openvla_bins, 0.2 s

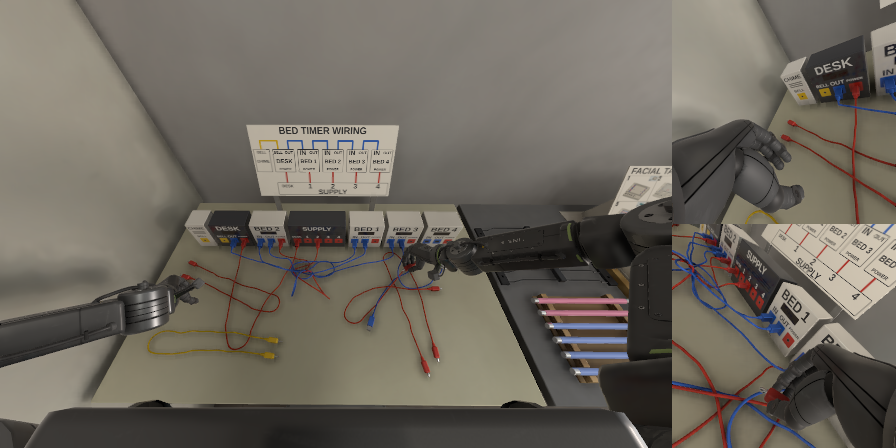R 229 132 706, -14 67 72, -47 -69 55, 8, tips 14 28 104, 19 48 106, 3 48 105, -10 43 103, -23 43 91. L -379 185 587, 10 56 83, 71 54 -45, 28, tips 13 -19 104, 17 -60 105, 3 -59 105, -11 -60 102, -23 -62 91. Base. Head 0 50. Camera 703, 0 -64 -77

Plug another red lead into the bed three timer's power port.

128 122 133 127 165 172 0 128 128 128 128 128 128 128 128 128 128 128 128 128 128 128 128 128 128 128 128 128 87 128 128 128 128 128 128 128 128 128 128 128 128 128 128 128 128 128 128 128 128
